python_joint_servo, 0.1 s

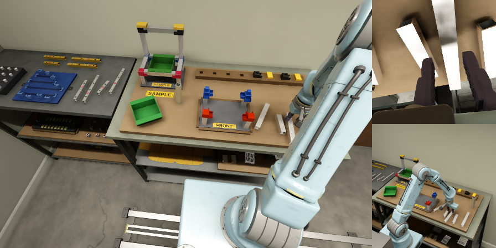R joints 17 32 -12 117 2 38 -42, 459 -198 76, 0 0 -100, -9 -100 0, 32. Torso joints 534. Base. Camera 9 192 658, 54 6 -84, 10 -99 0
arm.servo_j([0.299, 0.553, -0.209, 2.042, 0.036, 0.659, -0.734])
arm.gripper.move(0.032)
torso.move(0.534)
base.move(0.000, 0.000, 0.000)

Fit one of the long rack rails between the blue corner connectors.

arm.servo_j([0.327, 0.592, -0.193, 2.042, 0.059, 0.614, -0.745])
